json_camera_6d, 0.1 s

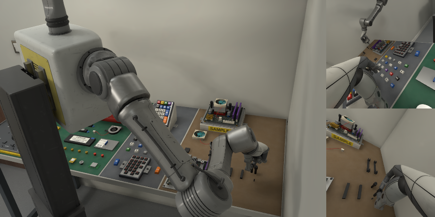R 342 221 1165, 9 85 52, 73 -41 54, 0, tips 18 39 122, 19 63 123, 7 47 72, -11 44 63. L -160 8 1483, 8 86 51, -76 -28 59, 104, tips 9 10 133, 25 -112 135, 7 -113 135, -11 -113 131. Base. Camera 880, -7 -86 -51
{"right": {"position": [0.342, 0.221, 1.165], "rotation": [-0.676, -0.330, 0.658, 0.731, -0.411, 0.545], "gripper": 0.000, "thumb": [0.018, 0.039, 0.122], "index": [0.019, 0.063, 0.123], "middle": [0.007, 0.047, 0.072], "ring": [-0.011, 0.044, 0.063]}, "left": {"position": [-0.160, 0.008, 1.483], "rotation": [-0.646, 0.429, -0.631, -0.760, -0.280, 0.587], "gripper": 0.104, "thumb": [0.009, 0.010, 0.133], "index": [0.025, -0.112, 0.135], "middle": [0.007, -0.113, 0.135], "ring": [-0.011, -0.113, 0.131]}, "base": [0.000, 0.000, 0.000]}

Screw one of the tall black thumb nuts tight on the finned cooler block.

{"right": {"position": [0.309, 0.181, 1.152], "rotation": [-0.794, -0.265, 0.547, 0.603, -0.462, 0.651], "gripper": 0.000, "thumb": [0.018, 0.046, 0.120], "index": [0.020, 0.056, 0.120], "middle": [0.007, 0.047, 0.069], "ring": [-0.011, 0.045, 0.061]}, "left": {"position": [-0.161, 0.008, 1.483], "rotation": [-0.646, 0.429, -0.632, -0.760, -0.279, 0.587], "gripper": 0.104, "thumb": [0.009, 0.010, 0.133], "index": [0.025, -0.112, 0.135], "middle": [0.007, -0.113, 0.135], "ring": [-0.011, -0.113, 0.131]}, "base": [0.000, 0.000, 0.000]}
